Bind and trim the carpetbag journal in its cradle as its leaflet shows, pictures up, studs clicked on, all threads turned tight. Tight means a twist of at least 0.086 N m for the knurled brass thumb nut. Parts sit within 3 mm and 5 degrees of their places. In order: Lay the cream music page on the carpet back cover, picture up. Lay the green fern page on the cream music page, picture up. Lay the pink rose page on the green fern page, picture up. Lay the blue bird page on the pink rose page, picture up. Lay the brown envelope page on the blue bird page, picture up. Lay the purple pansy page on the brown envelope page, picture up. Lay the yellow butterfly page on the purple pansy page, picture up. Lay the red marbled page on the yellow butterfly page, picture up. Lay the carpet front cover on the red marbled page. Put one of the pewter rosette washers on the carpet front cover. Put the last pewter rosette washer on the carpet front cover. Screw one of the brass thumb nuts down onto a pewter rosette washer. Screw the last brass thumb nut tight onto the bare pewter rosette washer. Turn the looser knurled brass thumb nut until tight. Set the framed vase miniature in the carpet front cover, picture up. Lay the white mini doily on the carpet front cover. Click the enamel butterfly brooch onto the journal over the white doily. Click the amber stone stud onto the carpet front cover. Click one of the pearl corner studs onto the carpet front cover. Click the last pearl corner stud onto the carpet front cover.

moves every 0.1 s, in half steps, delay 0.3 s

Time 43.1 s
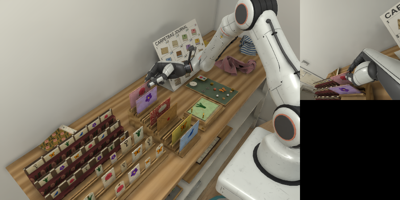C540 R494660475431528433433510573000t522559676i524576678m509562598r486557587l470557578e579564431

R502476498500500500500m500500496l500501497
R500486498
Rm500501497r499502498
hold
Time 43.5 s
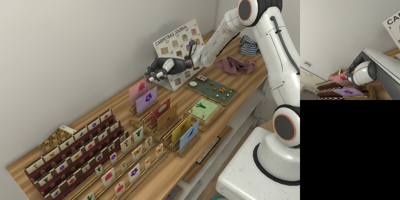C540 R494653475431528433433510573000t522559676i524577678m509562593r486558582l469559574e580560428

hold
R502488498m500501499r500502499
R502478498
R504462498
R508450501496500498500
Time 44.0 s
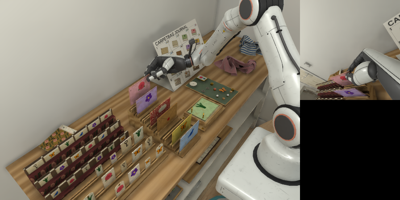C540 R494652475431528433433510573000t522559676i524577678m509563589r486560580l469559573e580559427

R520442506491498493500
R533444509485496489500
R553462513478494482500
R567486514470492475500
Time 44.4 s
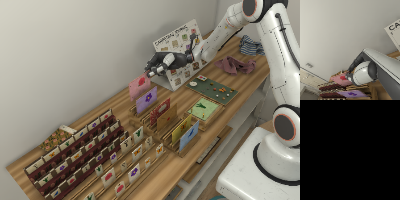C540 R495645475431527433433511574000t522559676i524577678m509564589r486561579l469559573e581555424

R581510516463492466500
R587532512462492460500
R591548511462492456500
R592560509462494454500
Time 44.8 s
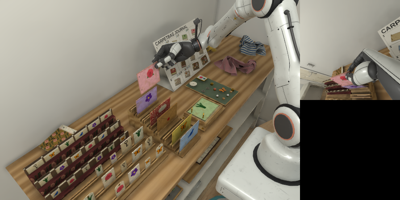C540 R506637478437524427434532568000t522559676i524576678m509564589r486561579l469559573e586552422

R590564507466496453500
R590568505467496451500
R588570504469496451500
R588574504471498449500
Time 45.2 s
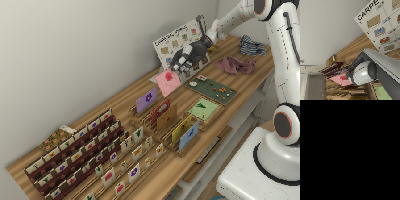C540 R526646480446520418448569551000t522559676i524576678m509564589r486561579l469559573e591557428

R586574506473500447500
R584576504475502447500
R572570503478502454500
R556558501484500462500
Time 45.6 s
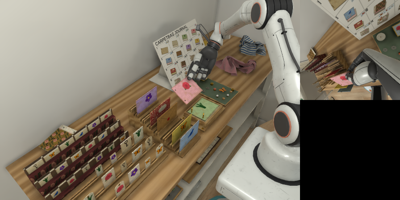C540 R545661481452518414479593531000t522559676i524576678m509564589r486561579l469559573e593567436

R540542500489498473500
R524528498494498483500
R512514497497498492500
hold
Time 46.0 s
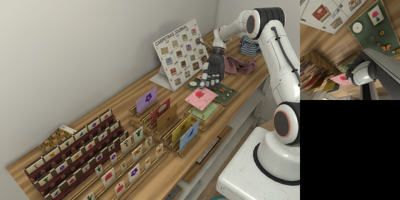C540 R561676483456519412513598514000t522559676i524576678m509564589r486561579l469559573e594580442

Rt505532486
hold
hold
hold
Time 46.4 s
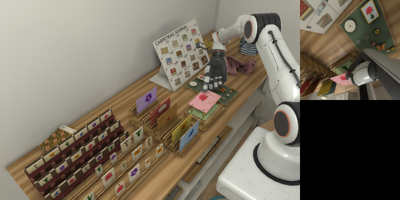C540 R565680483457519412521597511000t522559676i524576678m509564589r486561579l469559573e594584444

R498498496
hold
hold
hold
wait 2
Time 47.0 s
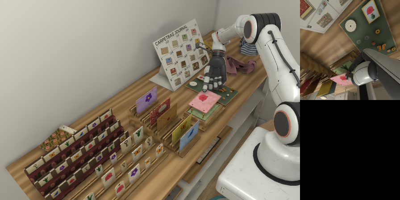C540 R565680483458519411521597511000t522559676i524576678m509564589r486561579l469559573e594584443

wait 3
R500502496
R500506498
R500510498
R500512498500500498500
R500510498
R500508498
R500508498
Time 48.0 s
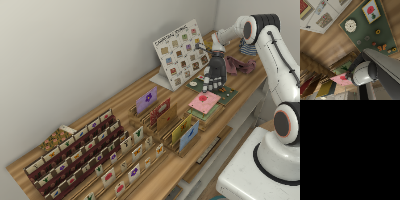C540 R565682483458519411521597511000t522559676i524576678m509564589r486561579l469559573e594585444

R500508498
R500508498
R500504496
R500500496
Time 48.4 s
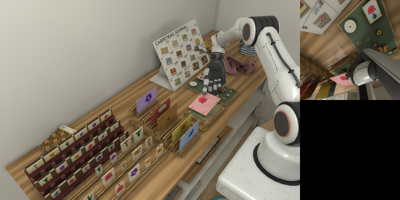C540 R565684483458519411522597511000t522559676i524576678m509564589r486561579l469559573e594587444

hold
hold
R500498498502498498500
R500500496504498496500
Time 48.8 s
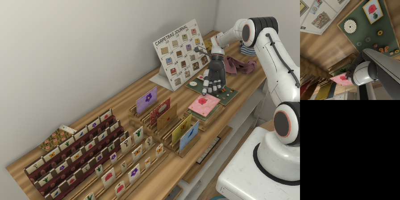C540 R565686483458519411522597511000t522559676i524576678m509564589r486561579l469559573e594588445

R498500496507500495500
R498500496507500495500
R498500496509500493500
R498500496509500493500
R498500496507500495500t506532485
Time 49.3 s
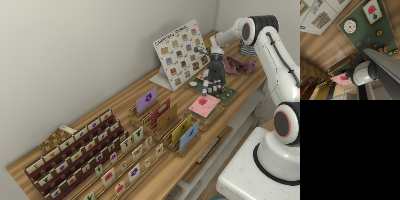C540 R565686483459523412524596513000t522559676i524576678m509564589r486561579l469559573e593585444

R500500496507500495500
hold
hold
hold
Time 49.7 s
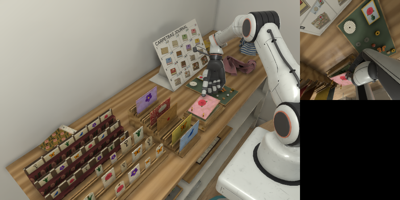C540 R564687482460529413528594518000t522559676i524576678m509564589r486561579l469559573e592581442

R500496498t503517494i502483493
Rt500501500i500499500
Rt500499500i500501500
Rt500499500i500501500
Rt500499499i500501499
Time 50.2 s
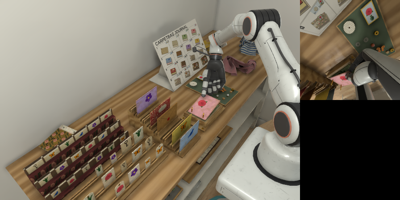C540 R564687482461531413530593520000t522559676i524577678m509564589r486561579l469559573e591580442

Rt501498499i500502499
Rt500493500i499506500m500498506r500498505l501498503
Rt500492500i499507500m500499506l501496505
Rt499494501i498504501m500498511r500496506l500499506
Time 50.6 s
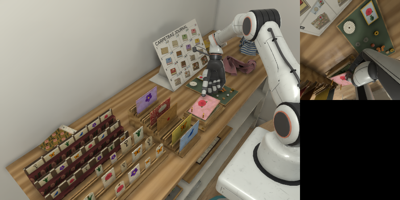C540 R564687482461531413530593520000t522556676i524579678m509564589r486561579l469559573e591580442

Rm500500507r500498507l500499504
Rm500501506r500499506
R500496498m500500503r500500506l501500502
Rm500500503r500500503l501501504
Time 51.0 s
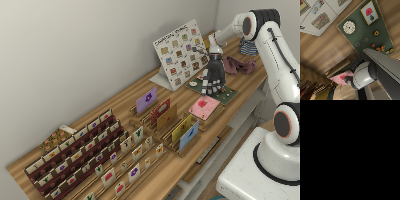C540 R564687482461531413530593520004t521549676i522586678m509562598r486557586l469556578e591580442

R502494498m500500503r500500503l501500502
R502494502m500500503l500500503
R503494506l500499502
R507496513
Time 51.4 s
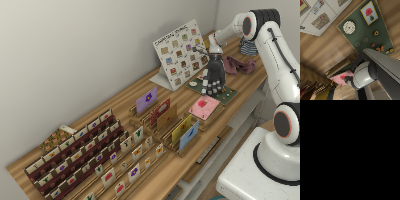C540 R564687483461531413530593520004t521548677i522585678m509562603r486557593l470557582e591580442

R510496519
R510494521
R510490519500500502500
R507482511501498508500
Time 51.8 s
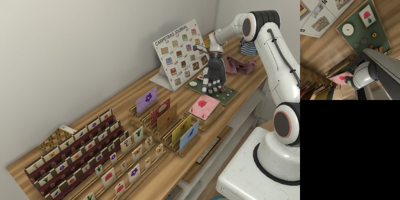C540 R566686485461531414530593520004t521548677i522585678m509562605r486557594l469556584e592581442

R502476498505494515500
R498474482510490523500i500499500
R493476465515486534500
R490478453518484542500
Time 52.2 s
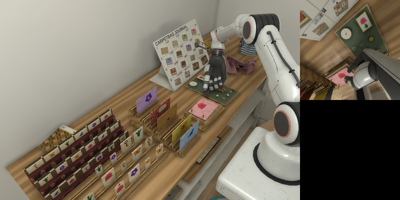C540 R567684489461530413526594521004t521548677i522585678m509562605r486557594l469556584e593584444

R487480443522482546500
R486484436528484547500
R486484434530486545500
R486484432532490541500
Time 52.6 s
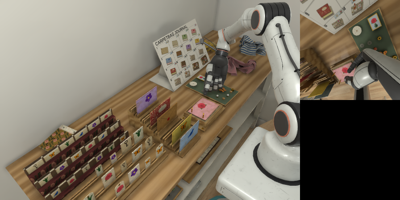C540 R566679481463530412497594533004t521548677i522584678m509562605r486557594l469556584e596574439

R486484432534492539500
R487484430535492537500
R485484430535494533500
R485486430535496532500
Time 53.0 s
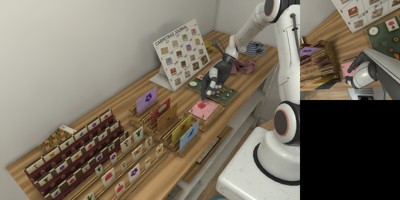C540 R562677467462537416463577551004t521548677i522584678m509562605r486557594l469556584e600560430

R484486432536498528500
R484488432534500525500
R484488434532500521500
R482490436532502519500
